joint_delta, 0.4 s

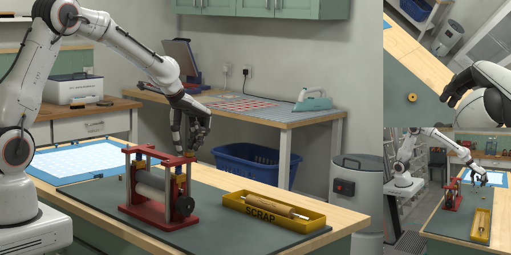R joints -4 21 99 -6 27 -10, 729 66 187, 0 -2 -100, 100 10 -1, 42, tips 21 35 177, 34 98 178, 9 99 178, -14 57 94, -30 55 85. Torso joints 578. Base. Camera -561 -1324 660, 67 71 -21, 73 -68 1

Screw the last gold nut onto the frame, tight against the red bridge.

R526549446757554087500t500500500i500500500m500500500r500500500l501500499 B500500500
